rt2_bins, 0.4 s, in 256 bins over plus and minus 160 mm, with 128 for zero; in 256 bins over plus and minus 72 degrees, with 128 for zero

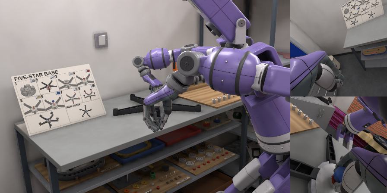R 421 -452 65, -2 0 -100, -77 64 1, 22, tips 10 26 122, 25 60 124, 8 66 124, -10 41 57. L 379 338 222, 0 0 -100, -97 24 0, 0, tips 14 -41 123, 22 -50 125, 4 -50 125, -13 -51 122. Base. Camera 340 1218 582, 8 -95 -29, -100 -7 -4

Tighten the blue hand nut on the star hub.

0 128 128 126 127 128 48 238 128 128 128 128 128 128 128 128 129 128 129 127 128 128 128 128 128 128 255 128 128 128 128 128 128 128 128 128 128 128 128 128 128 128
